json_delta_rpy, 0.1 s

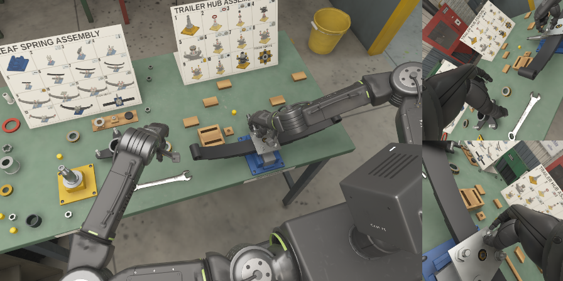R 482 -1 112, 0 -1 -100, 91 42 0, 8, tips 13 25 104, 13 54 106, 6 37 62, -9 35 55, -18 33 50. L 452 310 233, 0 0 -100, -90 43 0, 45, tips 13 0 104, 13 -79 106, 6 -37 62, -8 -34 55, -18 -33 50. Base. Camera 41 323 988, 45 -17 -88, -30 -95 3

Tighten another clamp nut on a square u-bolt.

{"right": {"grip": 0.15, "thumb": {"thumb_x": -3.9, "thumb_y": 0.7, "thumb_z": 0.0}, "index": {"index_x": 4.3, "index_y": -0.2, "index_z": 0.1}}}
